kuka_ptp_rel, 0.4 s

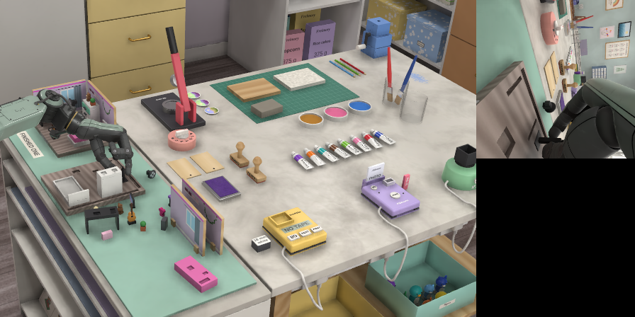R joints -45 13 66 -63 -70 38, 576 213 810, 24 -67 -70, 97 22 12, 0, tips 20 42 149, 22 71 150, 8 53 81, -13 50 71. Torso joints 741. Camera 251 -1519 1951, 30 79 -53, 95 -32 5

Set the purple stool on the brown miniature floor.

GRIP(14.9)
SET_thumb({thumb_x -0.1, thumb_y -5.8, thumb_z 0.0})
SET_index({index_x -0.1, index_y 4.9, index_z 0.0})
SET_middle({middle_x 0.1, middle_y -0.2, middle_z 6.9})
SET_ring({ring_x 0.0, ring_y -1.1, ring_z 6.5})
